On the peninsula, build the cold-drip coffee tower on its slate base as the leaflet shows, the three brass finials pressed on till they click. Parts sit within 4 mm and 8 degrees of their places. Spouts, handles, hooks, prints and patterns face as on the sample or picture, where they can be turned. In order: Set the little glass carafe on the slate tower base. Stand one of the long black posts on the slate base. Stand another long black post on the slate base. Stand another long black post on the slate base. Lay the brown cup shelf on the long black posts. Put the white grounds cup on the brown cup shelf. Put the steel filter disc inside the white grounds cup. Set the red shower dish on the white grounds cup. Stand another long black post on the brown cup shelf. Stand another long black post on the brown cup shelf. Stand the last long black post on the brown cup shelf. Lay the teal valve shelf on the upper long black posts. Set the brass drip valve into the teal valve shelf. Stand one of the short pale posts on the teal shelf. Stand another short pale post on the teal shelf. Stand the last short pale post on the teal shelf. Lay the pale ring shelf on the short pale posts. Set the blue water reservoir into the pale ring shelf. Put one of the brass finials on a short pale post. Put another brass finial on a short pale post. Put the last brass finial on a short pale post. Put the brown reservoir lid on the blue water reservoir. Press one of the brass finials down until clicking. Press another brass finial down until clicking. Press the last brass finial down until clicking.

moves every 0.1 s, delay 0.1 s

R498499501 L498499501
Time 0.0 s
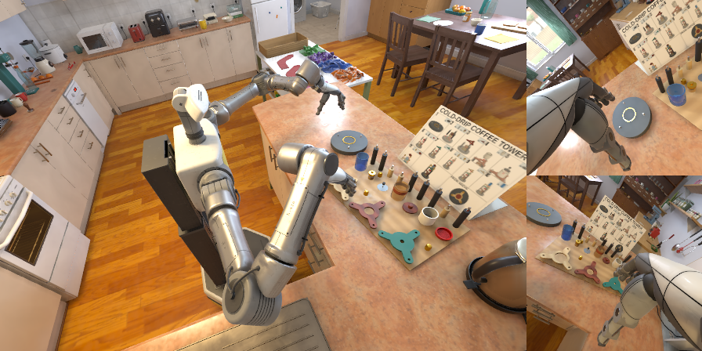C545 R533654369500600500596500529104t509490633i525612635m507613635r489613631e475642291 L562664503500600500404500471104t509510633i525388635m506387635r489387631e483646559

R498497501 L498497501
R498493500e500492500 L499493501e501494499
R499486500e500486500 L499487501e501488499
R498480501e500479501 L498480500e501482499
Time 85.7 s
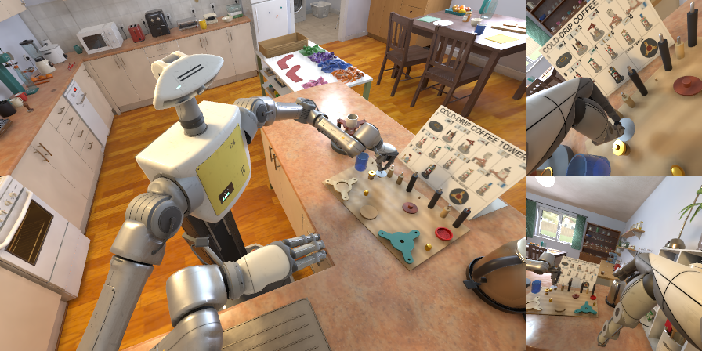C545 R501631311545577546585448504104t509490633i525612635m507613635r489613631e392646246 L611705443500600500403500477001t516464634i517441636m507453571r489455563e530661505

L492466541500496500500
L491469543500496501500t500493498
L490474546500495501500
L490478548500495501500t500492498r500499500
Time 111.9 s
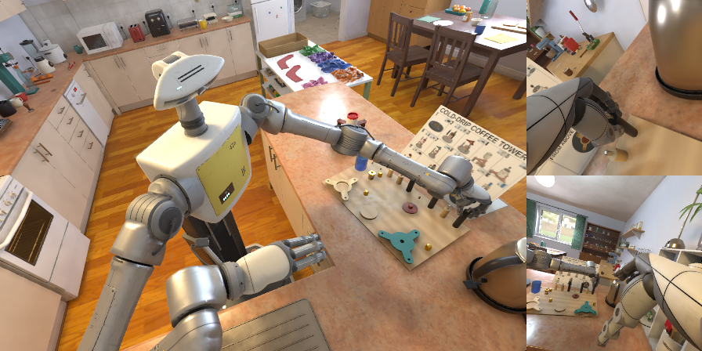C545 R501631311545577546585448504104t509490633i525612635m507613635r489613631e392646246 L663711377500600500402500519013t516464633i526434635m506436635r489455561e565654432

L498489501t501476491
L498480503t501476491
L497471506t501475491i498515495m500513494
L496462511t501476491
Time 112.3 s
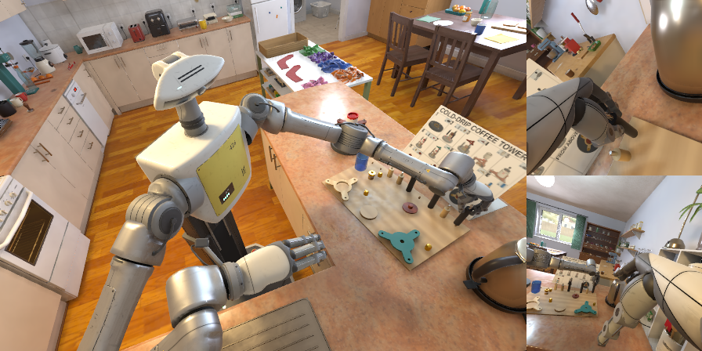C545 R501631311545577546585448504104t509490633i525612635m507613635r489613631e392646246 L663705377500600500402500519013t516464633i525434635m506436635r489453560e565653434

L494455516t501476491e506483523
L492452522500499500500t500477491i497513495m500512494
L490452528500498500500t500479492i497512495m500511495
L488456532500498501500t500481493i497511496m500510495
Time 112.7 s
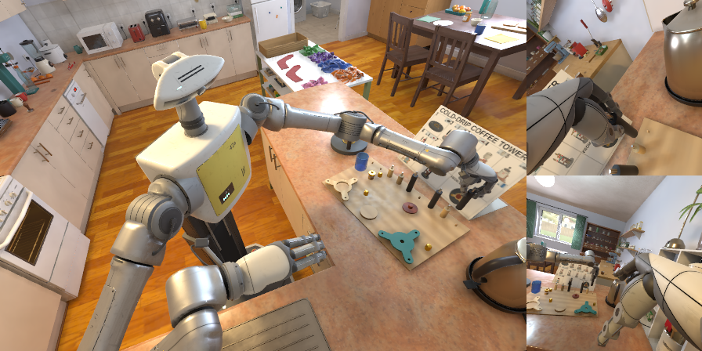C545 R501631311545577546585448504104t509490633i525612635m507613635r489613631e392646246 L661687384501600500402501518012t516464633i526435635m506437635r489453560e567647445

L487461534499497501500t499481494i498511496
L487470537500497501500t500480493i498512496
L486481541500497501500t500478492i498513495m501511495
L485490545500497501500t500478492e489494539
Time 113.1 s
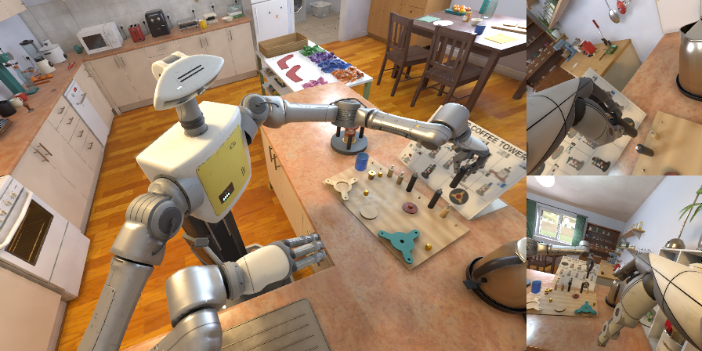C545 R501631311545577546585448504104t509490633i525612635m507613635r489613631e392646246 L655673399501600500401501514013t516465633i526435635m506437635r489453560e566642460

L483496549500496500500t500477491
L481498553500495500500t500477491m499512494
L481498554500495501500t500477491
L481498554500496501500t500477491
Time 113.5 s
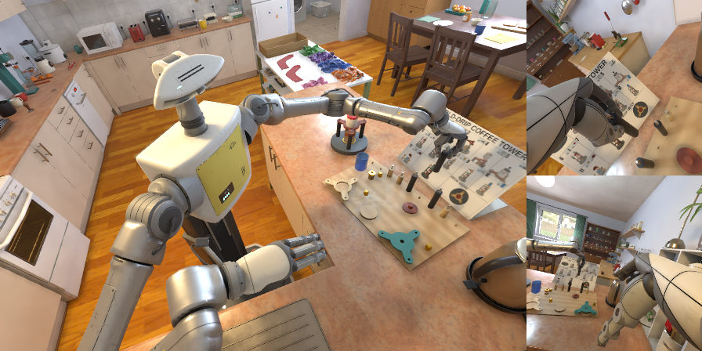C545 R501631311545577546585448504104t509490633i525612635m507613635r489613631e392646246 L649671419501600500400501508013t516464633i526435635m506436635r489453560e560641479

L481498553500496501500t500477491
L481498553500495500500t500476491i497514495
L481498553499495500500t500476491m500513494
L481498553500496501500t500476491e472480536
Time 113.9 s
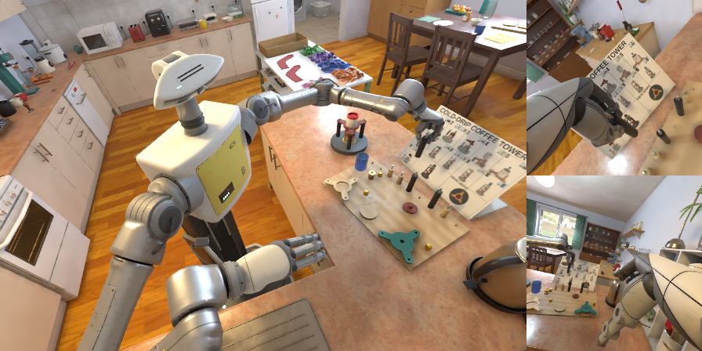C545 R501631311545577546585448504104t509490633i525612635m507613635r489613631e392646246 L641671442501600499400501502012t516464633i526435635m506437635r489453560e549637498

L481498553500496501500t499477491i497513495m500512494e471476534
L481498552500496500500t499478492
L481498552500495500500t499479492i497512495m500511494
L481497553500495500500t499480493m500511495
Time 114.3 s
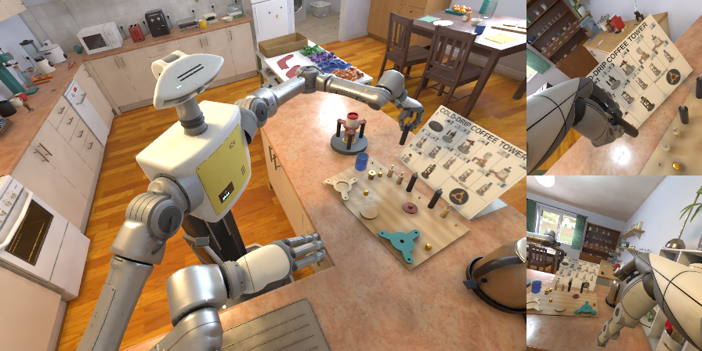C545 R501631311545577546585448504104t509490633i525612635m507613635r489613631e392646246 L634670464501600499400501496013t516465633i526435635m506436635r489453560e535627513

L481497553500496500500t499480493i497512496
L480498552500496500500t499477491i497513495m499512494
L480498551501495501500t499476491
L480499551501495501500t499476491e471499515
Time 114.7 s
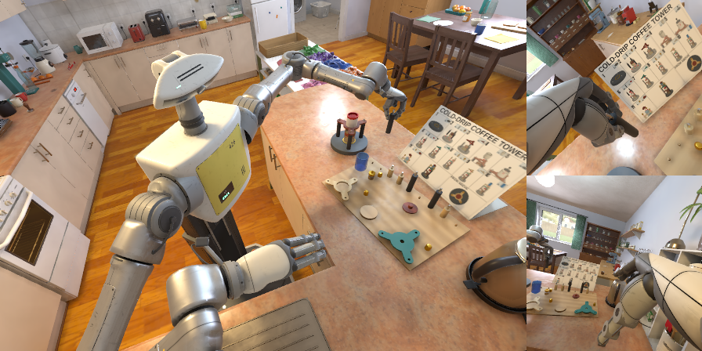C545 R501631311545577546585448504104t509490633i525612635m507613635r489613631e392646246 L626670486502600498401502489013t516465633i526435635m507436635r489453560e521614524

Re500500499 L481499552500496500500t499475490i497514495m500513494e471513515
L480500553500496500500t500474489
L480501553501495500500t500474489i497515494
L482503548501496500500t499475490
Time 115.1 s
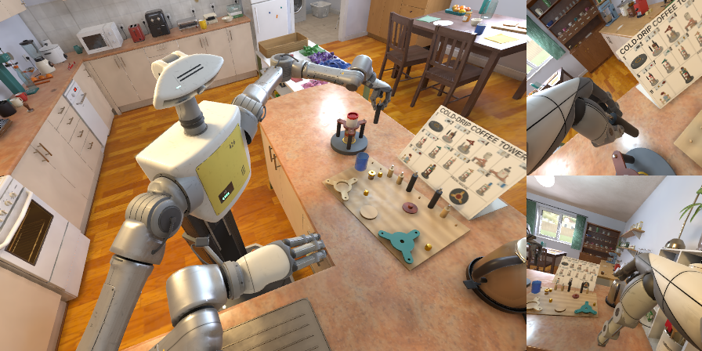C545 R501631311545577546585448504104t509490633i525612635m507613635r489613631e392646246 L619669508502600498401502483013t516464633i526435635m507436635r489453560e508617530

L485505540501497501500t499476490i497515494
L488506530501498501500t499476491i497514495
L491506520t499477492i496513495m499512494
L494505511t499478492
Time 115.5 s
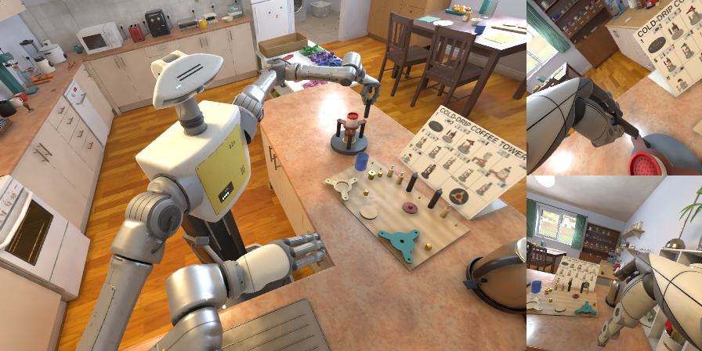C545 R501631311545577546585448504104t509490633i525612635m507613635r489613631e392646246 L613672524501600499402501479012t516464633i527435635m507436635r489453560e500623533

Lt499479492i497512495m499511494
Lt499479493i498512496m499511495
Lt499477491i498513495m499512494
Lt500473489i497515494m499514493
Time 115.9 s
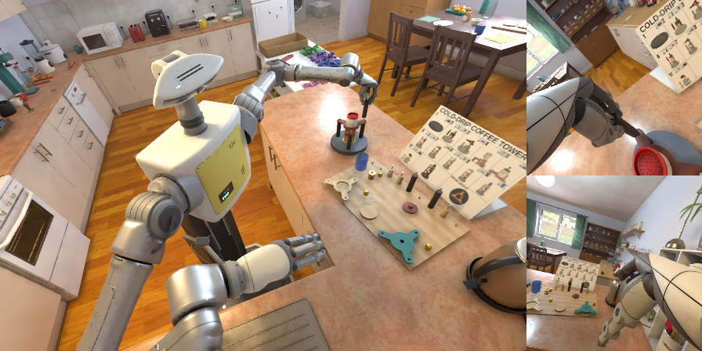C545 R501631311545577545585448504104t509490633i525612635m507613635r489613631e392646246 L613673526501600499402501479013t516465633i526435635m506437635r489453560e499624533

Lt499474489
Lt500472489i496516494m500514493
L499498498t500471488
Lt500471488
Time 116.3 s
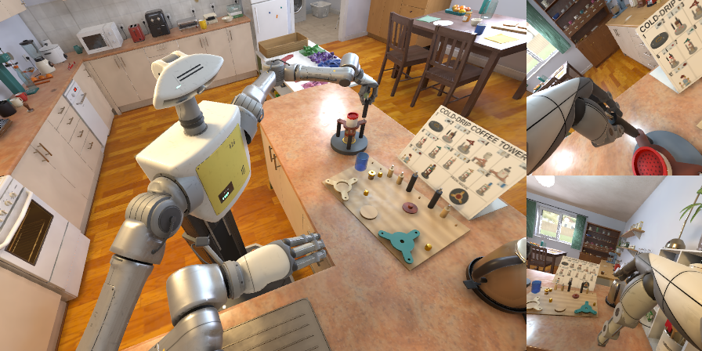C545 R501631311545577545585448504104t509490633i525612635m507613635r489613631e392646246 L613673526501600499402501479012t516464633i526435635m505437635r489453560e499624533

Lt499473489
Lt499475490i497515494m500512494
Lt498477491
L498499499t498478492i497514495m501511495
L498501498501500499500t498479492i497513495
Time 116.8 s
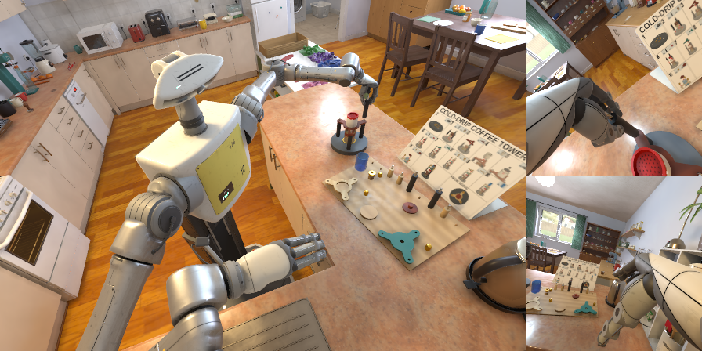C545 R501631311545577545585448504104t509490633i525612635m507613635r489613631e392646246 L613673526501600499402501479012t516464633i526435635m505437635r489453560e499624533

L499503497502500498500t498479492m500510495
L499504498t498480493
L498505499t497481493i497512495
L498505500t498479493i497513495
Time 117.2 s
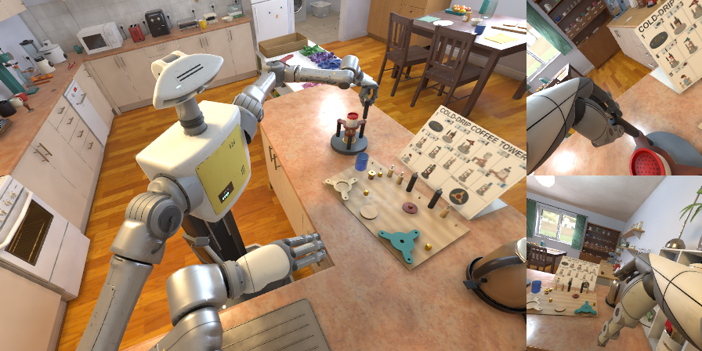C545 R501631311545577545585448504104t509490633i525612635m507613635r489613631e392646246 L613674525503600501402503479012t516464633i526435635m506437635r489453560e498625533

L499505500t498478492m500511495e501497500
L499507500t499473489i497515494m500513493e501498500
L498510499t499473489e502504499
L498511500t499472488i496516493m500514493
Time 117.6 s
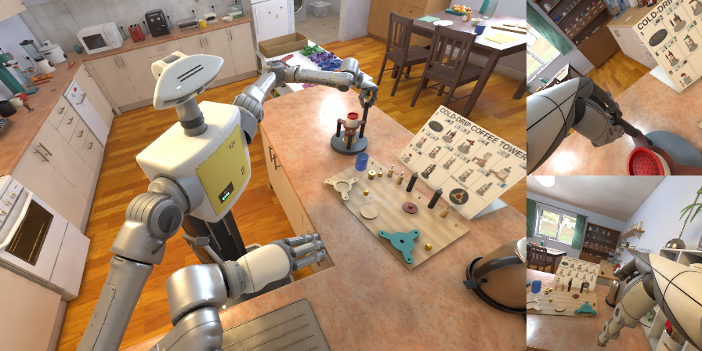C545 R501631311545577545585448504104t509490633i525612635m507613635r489613631e392646246 L613677525503600501402503480012t516465633i526435635m506437635r489453560e499625533

L498511500t499469487i496518493m500515493
L498511501t499469486m500515492
L499508501t499469486
Lt499470487
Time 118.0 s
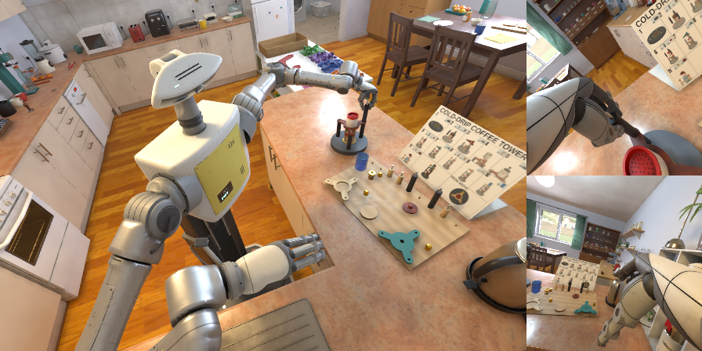C545 R501631311545577546585448504104t509490633i525612635m507613635r489613631e392645246 L613679525504600501402504480012t516464633i526435635m506437635r489453560e499626533

L498507501t498472488i496518493m499515493
Lt498472489
Lt498473489i496517493m500514493
Lt498474490m501513494
L498506502t497475490
L497506502499500500500t497475490
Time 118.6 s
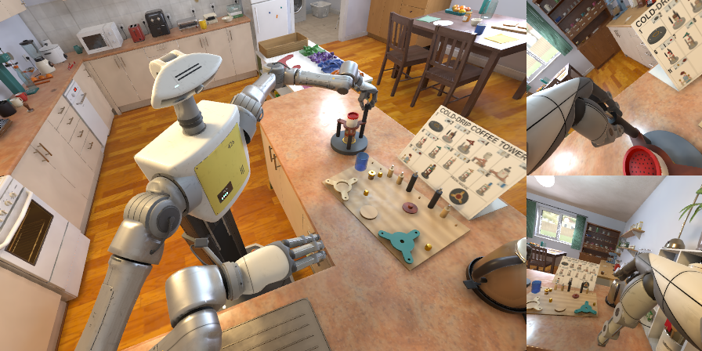C545 R501631311545577546585448504104t509490633i525612635m507613635r489613631e392645246 L613680525504600501402504480012t516464633i527435635m506437634r489453560e499626533

Lt497475490i496516494m500512494
L497505502499500500500t497476491
Lt497475490i496517493m500513494
L498505501499500500500t497474490
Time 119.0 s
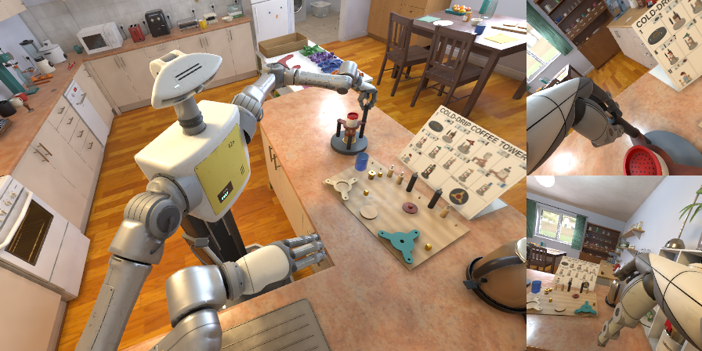C545 R501631311545577546585448504104t509490633i525612635m507613635r489613631e392645246 L613680525504600501402504480012t516464633i526435635m506437635r489453560e498627533

Lt497474490
L498505501t497473489
Lt498480492i497513495m500510495
L498502501t499493498i499505499m500504499
L498500501t500501500i500499500m500499500
L498499501
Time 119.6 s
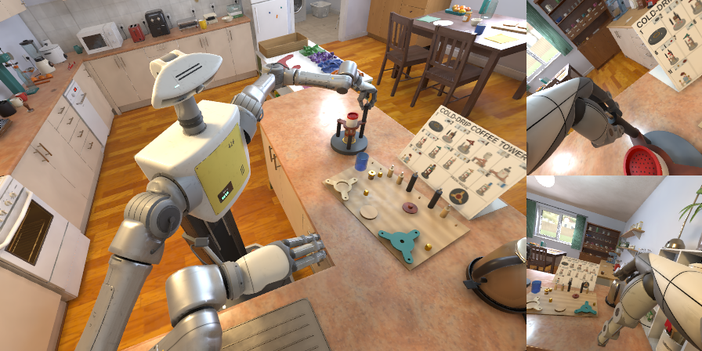C545 R501631311545577546585448504104t509490633i525612635m507613635r489613631e392645246 L613679525504600500402504480013t516465633i526434635m506437635r489453560e498627533

Li500499500m500499500
L498499500t500501500m500499500
L498497500t500502500i500498500m500497500
L498492499t499507500i499493500m500490500r500501503
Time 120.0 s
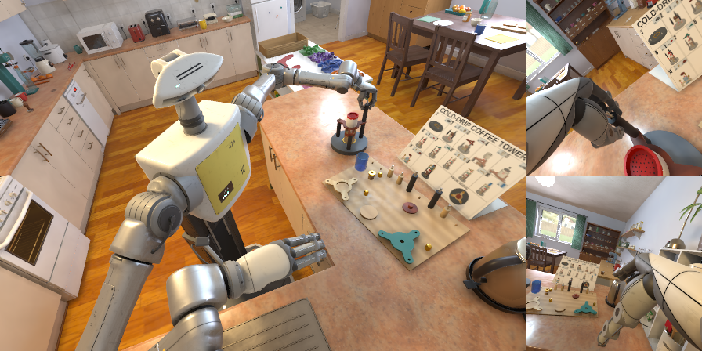C545 R501631311545577545585448504104t509490633i525612635m507613635r489613631e392645246 L613679525504600500402504480017t516466633i527432635m506435635r489453560e497627533

L499485499t498510500i499488499m500486500r500501506
L499474499t498512501i499488500m500486501
L499467499t498512501i500489500m500489500r500501506
L500468493t498509500i500493500m500492500r500502505
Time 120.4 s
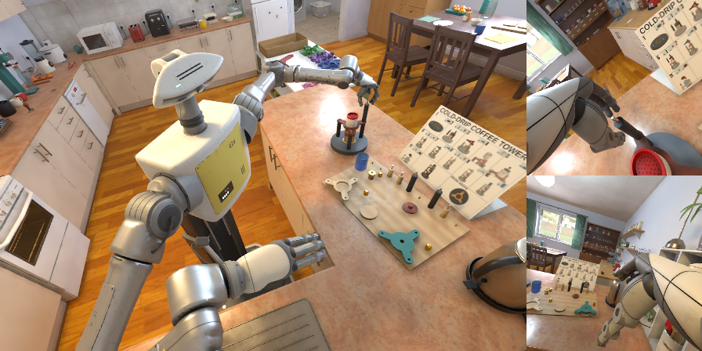C545 R501631311545577545585448504104t509490633i525612635m507613635r489613631e392645246 L613672525504600500402504479042t514478634i526420635m506420635r489454566e497625533

L502475486t499505500r500502504
L505487475i500498500e512488497
L508497464r500500501e517486496
L511505454500500501500
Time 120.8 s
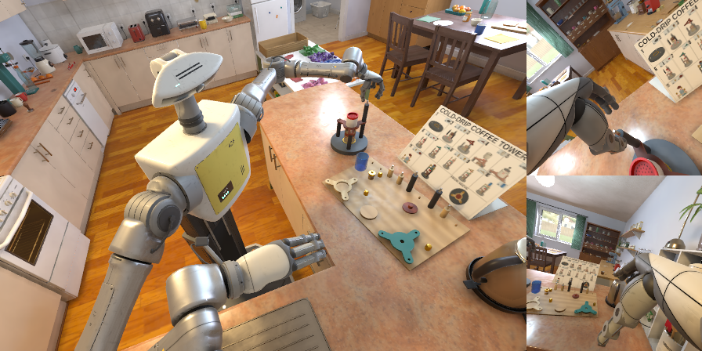C545 R501630311545577545585448504104t509490633i525612635m507613635r489613631e392645247 L615664518504600500402504479055t513485634i526414635m506414635r489457571e500620533

L512510448
L513512446500501500500
L512516447499501500500
L512516449499501500500
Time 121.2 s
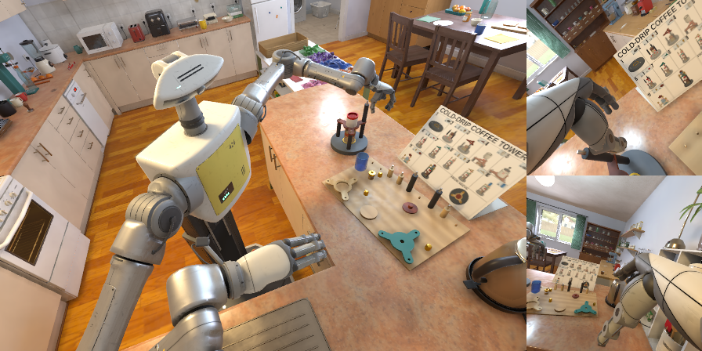C545 R501631311545577545585448504104t509490633i525612635m507613635r489613631e392645246 L621669496503600501402503480055t513485634i526414635m506414635r489456571e511613529

L511515452e531504484
L512515452499501500500e531533484
L513517448
L513517447
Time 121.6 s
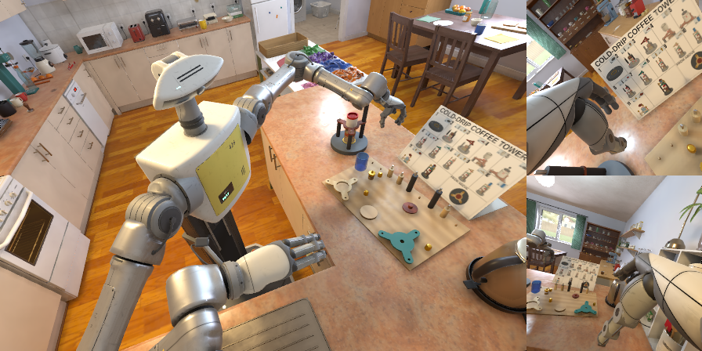C545 R501631311545577545585448504104t509490633i525612635m507613635r489613631e392646246 L626676475502600500402502481055t513485634i526414635m506414635r489456571e524615522

L513517446500501501500
L513517446
L512517446500501500500
L512518448500501500500
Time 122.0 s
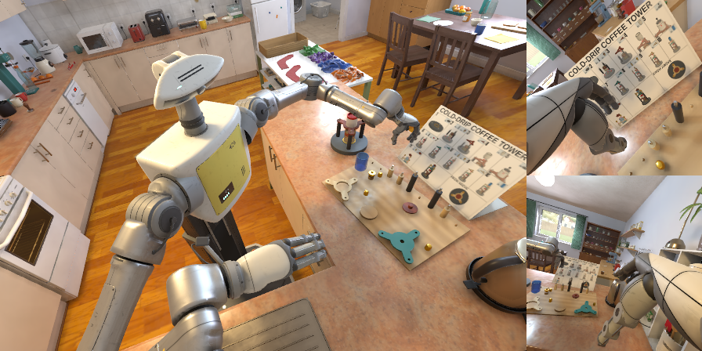C545 R501631311545577545585448504104t509490633i525612635m507613635r489613631e392645246 L632684453501600500402501481055t513485634i526414635m506414635r489456571e538634510

L512519450
L510518456499501500500
L508517463
L506514473
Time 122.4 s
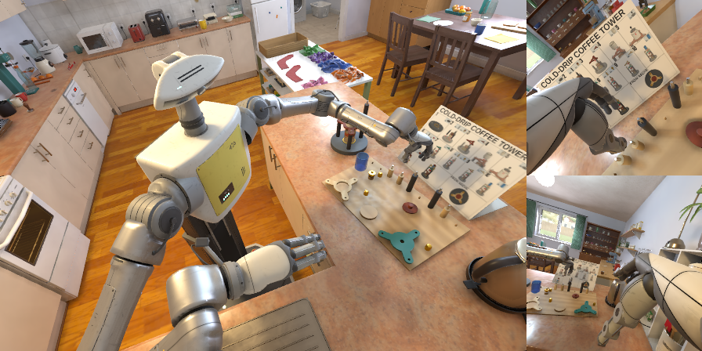C545 R501631311545577545585448504104t509490633i525612635m507613635r489613631e392646246 L637692432500600500402500483055t513485634i526414635m506414635r489456571e548647494

L503511483
L501505492
hold
hold
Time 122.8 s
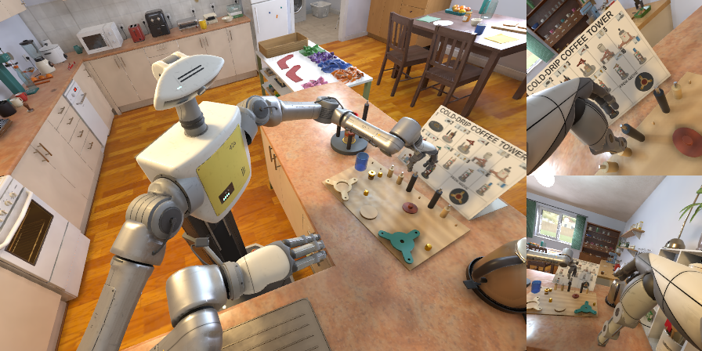C545 R501631311545577546585448504104t509490633i525612635m507613635r489613631e392646246 L639696425500600500401500483055t513485634i526414635m506414635r489456571e551652486

hold
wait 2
L499500501
L499500502
hold
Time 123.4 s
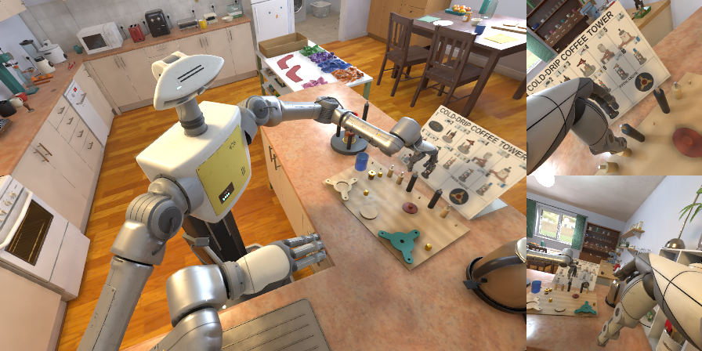C545 R501631311545577546585448504104t509490633i525612635m507613635r489613631e392646246 L639696426500600500401500483055t513485634i526414635m506414635r489456571e551652487

hold
hold
L498508500t500497500i500503500m501502500
L498518500t501494500i500506500m501506500e499506497
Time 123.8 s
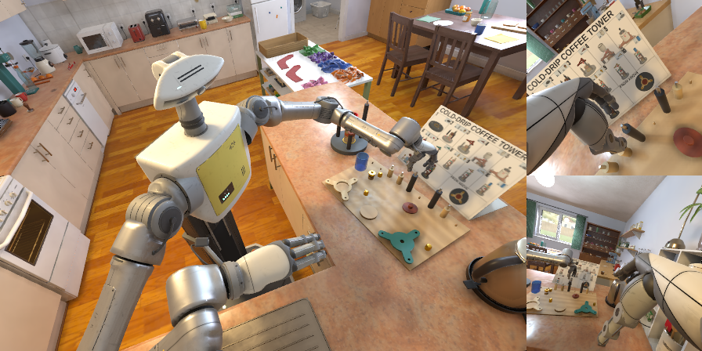C545 R501631311545577546585448504104t509490633i525612635m507613635r489613631e392646246 L639696426500600500401500483055t513485634i526414635m506414635r489456571e551652487

L498522500t502491500i500509500m500509500
L498521500t502489500i500510500m500511500
L498519500t502490500i500511500m500511500
L499516500t502491500i500511500m500511500
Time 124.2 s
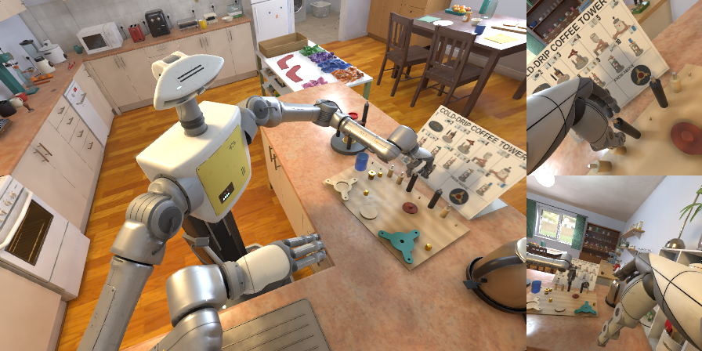C545 R501631311545577546585448504104t509490633i525612635m507613635r489613631e392646246 L639706426500600500401500483034t514474634i526424635m507424635r489456571e550655486

L499512500t501491500i500507500m500505500
L499508501t500497500i500505500m500505500
Lt500498500i500503500m500503500
Lt500496499i499503499m500503499
